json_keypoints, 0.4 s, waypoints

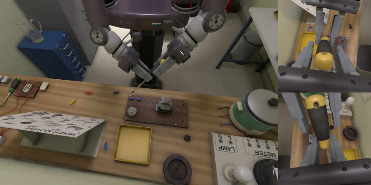R 411 62 301, 22 75 -62, 93 3 37, 26. L 398 96 330, 32 -62 -72, -92 -3 -39, 50. Base. Camera 739 89 738, -49 -10 -87, -14 99 -4
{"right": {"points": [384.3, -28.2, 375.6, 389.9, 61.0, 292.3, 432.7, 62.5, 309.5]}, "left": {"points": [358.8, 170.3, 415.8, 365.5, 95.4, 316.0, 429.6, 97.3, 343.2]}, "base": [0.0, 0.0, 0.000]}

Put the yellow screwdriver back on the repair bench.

{"right": {"points": [383.9, -28.3, 375.7, 401.6, 61.4, 297.3, 420.5, 62.0, 304.9]}, "left": {"points": [345.2, 198.0, 440.2, 353.5, 123.8, 340.0, 417.7, 127.7, 366.6]}}
